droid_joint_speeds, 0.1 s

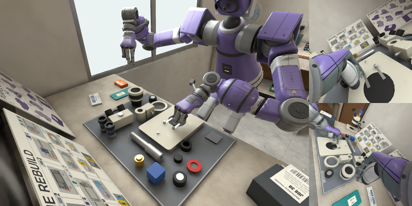R joints 62 67 2 117 90 -92 -7, 445 -310 218, 0 0 -100, 76 65 0, 4, tips 15 37 125, 24 56 125, 6 57 125, -10 40 66. L joints 83 36 -78 130 2 -86 83, 495 28 51, 35 -12 -93, -94 3 -35, 0, tips 21 -44 80, 17 -49 125, 6 -44 74, -10 -40 67. Torso joints 342. Base. Camera 932 361 514, -58 -60 -55, -72 69 -1

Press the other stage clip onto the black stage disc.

[0.03, 0.00, -0.02, -0.01, 0.00, -0.01, 0.00, 0.95, 0.000, 0.000, 0.000, 0.000, 0.000, 0.000, 0.000, 0.000, 0.000, 0.000, 0.000, 0.000, 0.07, 0.02, -0.14, -0.03, -0.02, 0.05, 0.11, 1.00, 0.000, 0.000, 0.000, 0.000, 0.000, 0.000, 0.000, 0.000, 0.000, 0.000, 0.000, 0.000, -0.003, 0.000, 0.000, 0.00]
